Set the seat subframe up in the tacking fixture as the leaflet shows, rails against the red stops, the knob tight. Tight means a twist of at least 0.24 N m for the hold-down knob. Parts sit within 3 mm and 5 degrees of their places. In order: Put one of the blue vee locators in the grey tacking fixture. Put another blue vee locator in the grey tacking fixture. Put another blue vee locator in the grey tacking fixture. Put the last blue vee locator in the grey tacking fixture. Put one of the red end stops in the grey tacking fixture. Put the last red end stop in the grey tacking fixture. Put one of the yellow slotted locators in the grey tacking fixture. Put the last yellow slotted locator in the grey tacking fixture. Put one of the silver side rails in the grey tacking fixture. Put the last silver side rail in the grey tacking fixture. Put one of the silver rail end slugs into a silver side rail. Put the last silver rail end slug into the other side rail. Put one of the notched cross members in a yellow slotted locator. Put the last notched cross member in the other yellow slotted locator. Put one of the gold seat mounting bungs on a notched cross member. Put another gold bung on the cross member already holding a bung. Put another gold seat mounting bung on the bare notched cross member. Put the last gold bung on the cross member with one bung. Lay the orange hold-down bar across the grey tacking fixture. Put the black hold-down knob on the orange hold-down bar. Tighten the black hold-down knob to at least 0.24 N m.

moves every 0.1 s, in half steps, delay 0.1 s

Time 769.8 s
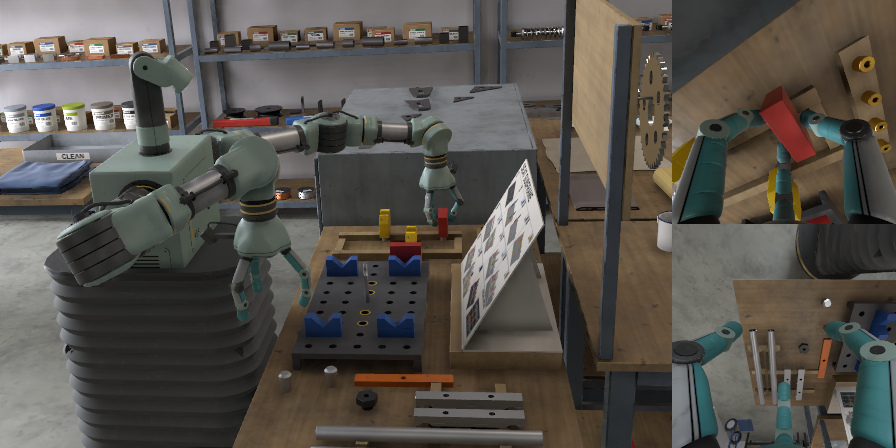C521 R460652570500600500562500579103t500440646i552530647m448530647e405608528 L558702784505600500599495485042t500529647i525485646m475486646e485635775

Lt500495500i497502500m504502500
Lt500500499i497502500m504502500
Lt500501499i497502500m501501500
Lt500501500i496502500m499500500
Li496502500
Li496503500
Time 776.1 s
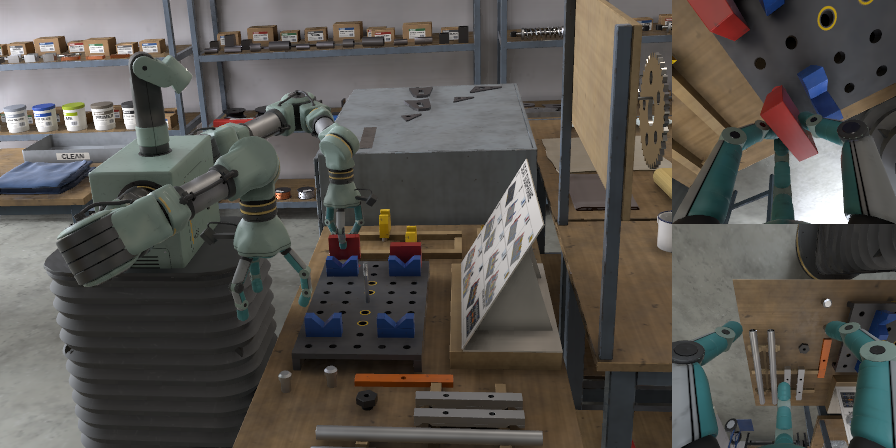C521 R460652570500600500562500579103t500440646i552530647m448530647e405608528 L492690727499600495485495401015t500526646i504492643m492492643e466623794

L499506502507506503500
L500508500505506503500
L498510499
L497510501
L497510501
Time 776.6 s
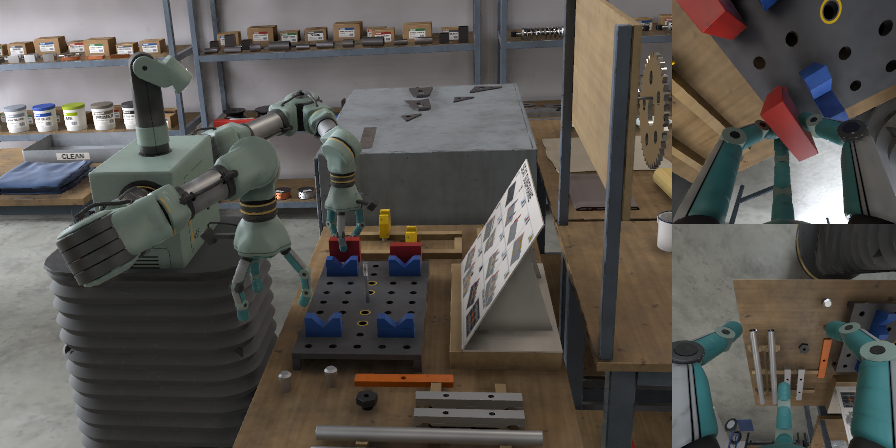C521 R460652570500600500562500579103t500440646i552530647m448530647e405608528 L492692727498600499482499402015t500526646i504492643m492492643e469623792

L497510501501500498500
L497510501
L497508501
L499506502
L499506502
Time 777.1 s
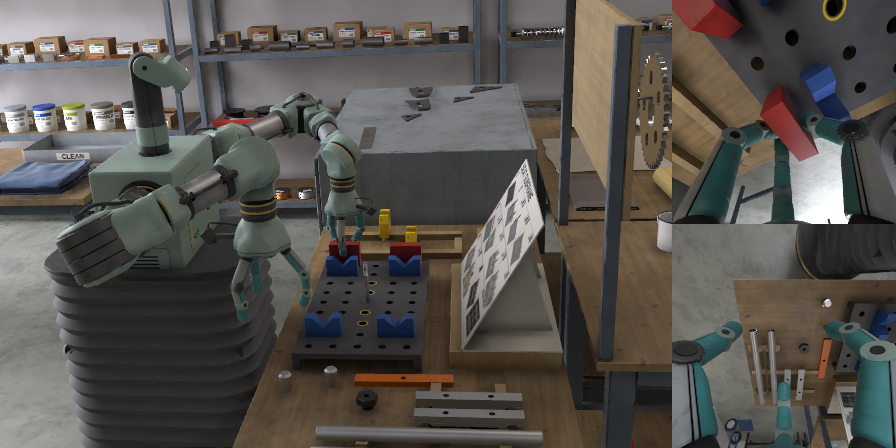C521 R460652570500600500562500579103t500440646i552530647m448530647e405608528 L492695727498600500481499402015t500526646i504492643m492492643e469625792

hold
hold
hold
hold
hold
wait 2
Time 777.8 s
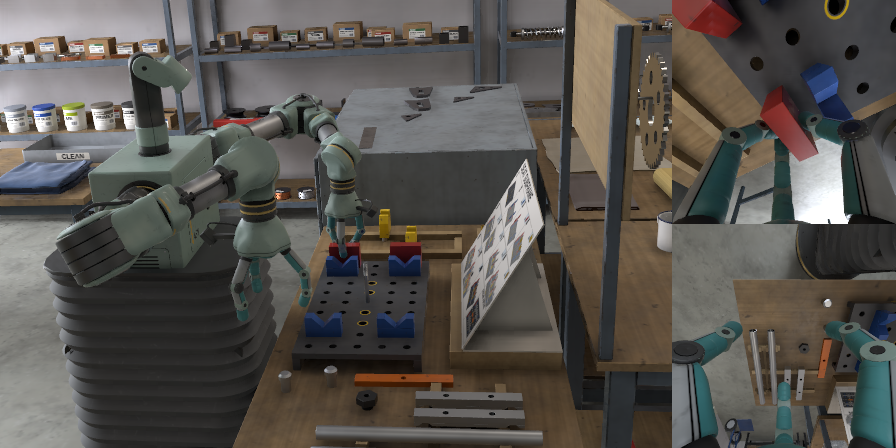C521 R460652570500600500562500579103t500440646i552530647m448530647e405608528 L492696727498600499481499402017t500527646i504491643m491491643e469625792

hold
Lt500480491i496511495m504508496
Lt500498500i500501500m500501500
Lt500501500i501499500m499499500
Lt500503500i503499500m498499500
Lt500503499i504499500m497499500
L497494501t500506499i512496501m489495501
L498480499t500515500i524490503m479491503
L499464502500498500500i524490503m479491503
L508440506500488500500t500506500i518493502m485493502
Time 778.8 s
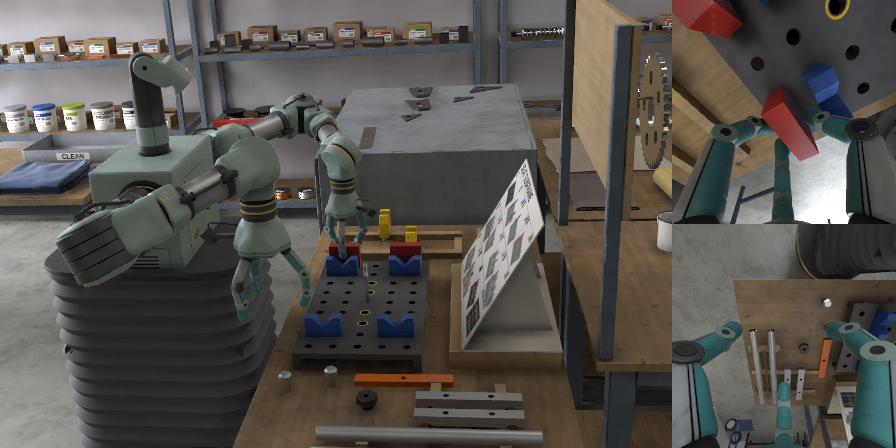C521 R460652570500600500562500579103t500440646i552530647m448530647e405608528 L492696727498600500481499402039t500536646i517486644m481486644e469625792

L518426513500478500500t500499500m492496501
L530438521498466499500i505499500
L535462528498456499500
L541488531499452497500m499500500
L543500531501450498500m499500500
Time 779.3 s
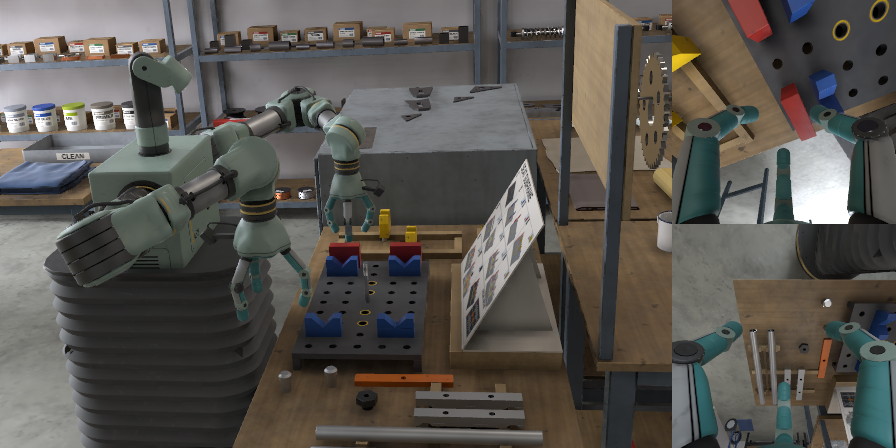C521 R460652570500600500562500579103t500440646i552530647m448530647e405608528 L496685729499600499493499400065t500542646i535479646m466479646e467621793

L544504532501450498500
L544504532501448498500
L544504532499448497500
L543504531499448497500
L543504531499450497500
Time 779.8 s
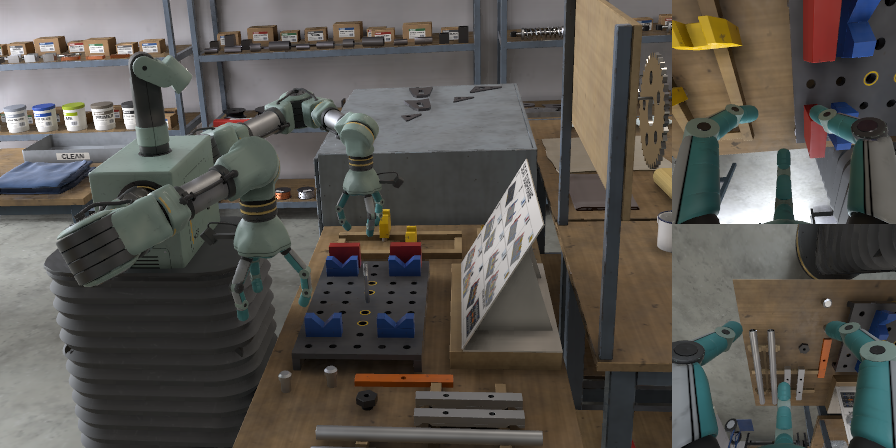C521 R460652570500600500562500579103t500440646i552530647m448530647e405608528 L506685736500600499532499405066t500541646i536479646m465479646e466622794

L543504531499450497500
L544504532499450497500
L544506532499450497500
L544504532501450498500e511500492
L543504531501450498500
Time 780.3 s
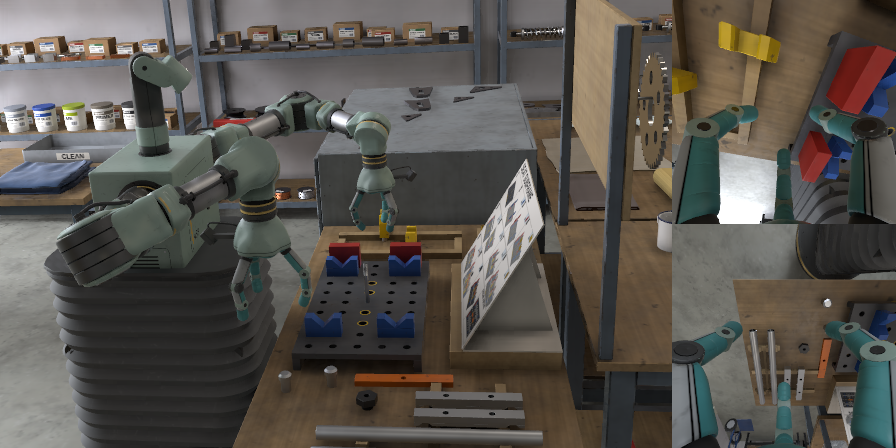C521 R460652570500600500562500579103t500440646i552530647m448530647e405608528 L514686741502600498560497420066t500541646i536479646m465479646e466624795

L543504531501450498500
L543504531499448497500
L543504531499448497500
L543504531499450497500
L542504529499452497500
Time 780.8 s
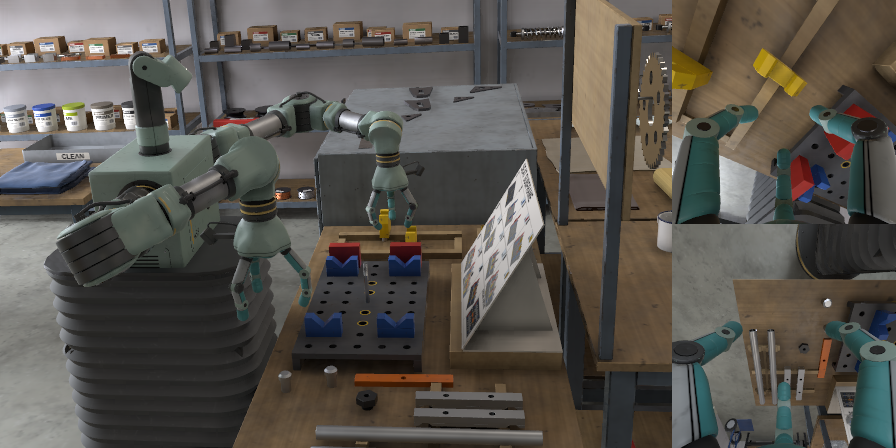C521 R460652570500600500562500579103t500440646i552530647m448530647e405608528 L523688748503600498584496446066t500541646i536479646m465479646e467625794

L540504528499454497500
L534506525501458498500
L529508523501464498500
L519514516501476498500
L510518507
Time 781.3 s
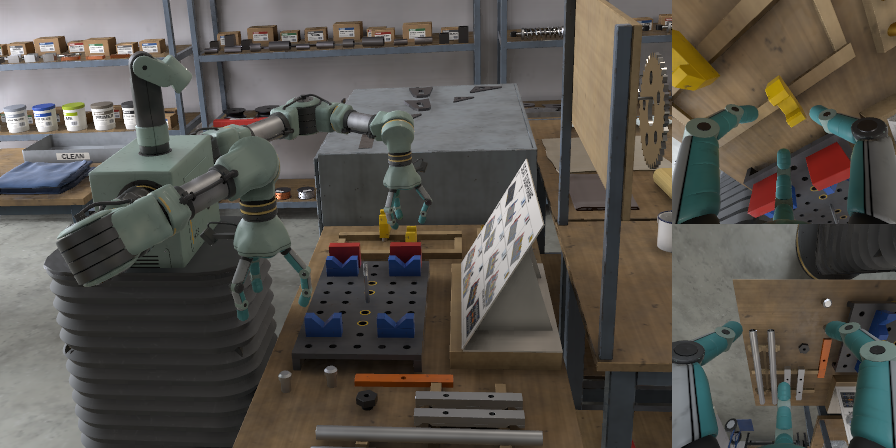C521 R460652570500600500562500579103t500440646i552530647m448530647e405608528 L532689754505600499597495477066t500541646i536479646m465479646e470626792

L503514504
hold
hold
hold
L498498499
hold
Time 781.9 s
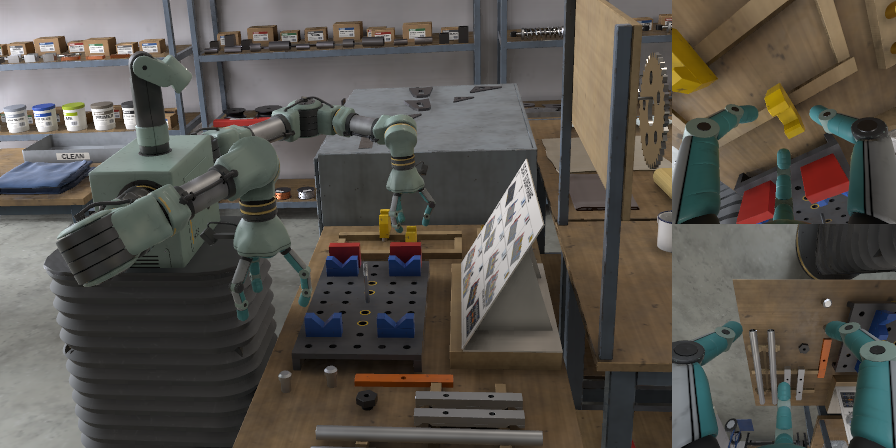C521 R460652570500600500562500579103t500440646i552530647m448530647e405608528 L534692755505600500599495484066t500541646i536479646m465479646e470628791

hold
L496506498500498500500t500495500i496502500m504503500
L494516499
L492530498t500495500i496502500m504502500
L494540499t500495500i496502500m504502500
L496544500t500499500i499501500m501500500
L498544499t500493499i491505498m509505498
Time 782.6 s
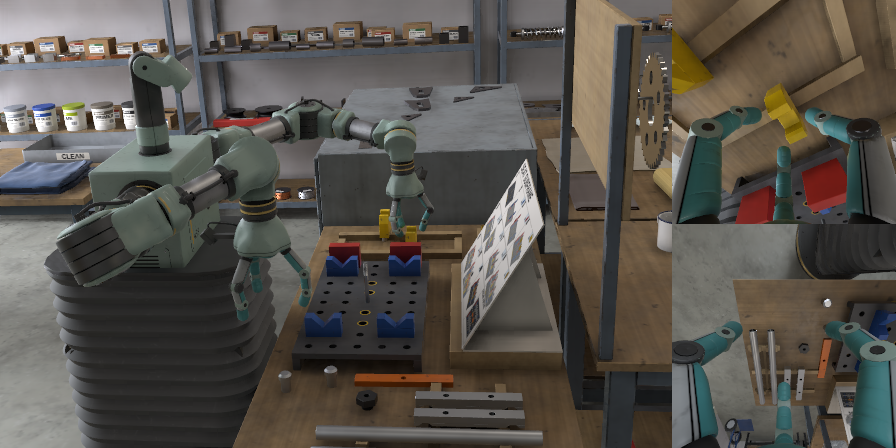C521 R460652570500600500562500579103t500440646i552530647m448530647e405608528 L533696755505600500599495485055t500535646i531481646m469482646e470630791

L498534499t500499500i498501500m501501500
L498526499t500493498i492505498m508505498
Lt500502500i502499501m498499501
L497506501t500502501
hold
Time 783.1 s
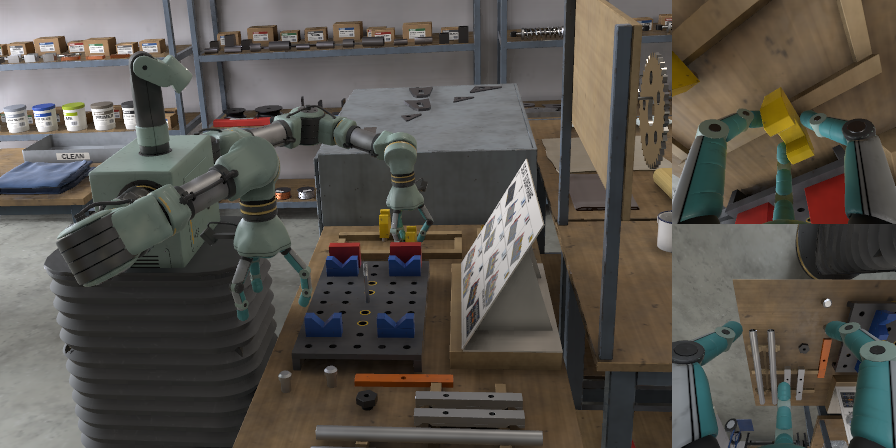C521 R460652570500600500562500579103t500440646i552530647m448530647e405608528 L534703755505600500599495485042t500530645i525485645m475486645e471633791

hold
Lm499499500
hold
Lt500495500i496502500m504502500
hold
Lt500495500i496502500
Lt500495500i496502500m504503500
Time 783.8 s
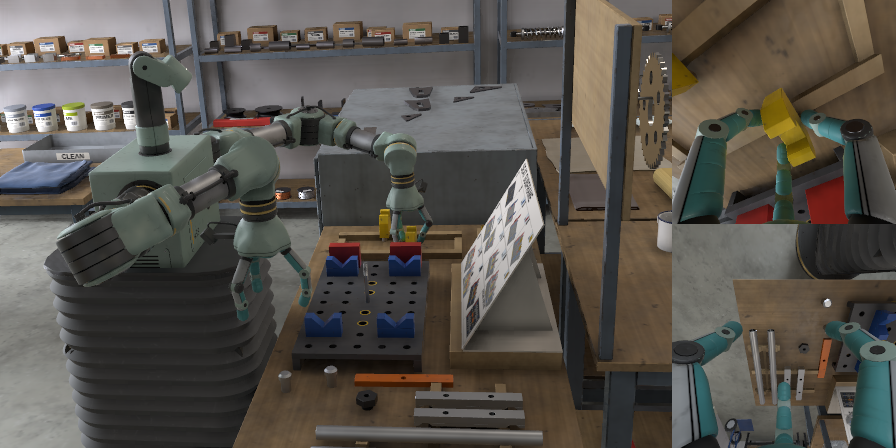C521 R460652570500600500562500579103t500440646i552530647m448530647e405608528 L533704755505600500599495485043t500529647i526485646m474485647e471633791

Lt500495500i496502500m504503500
Lt500499500i496503500m504503500
Li496503500m501500500
Lt500501499i496503500m499500500
Li496503500
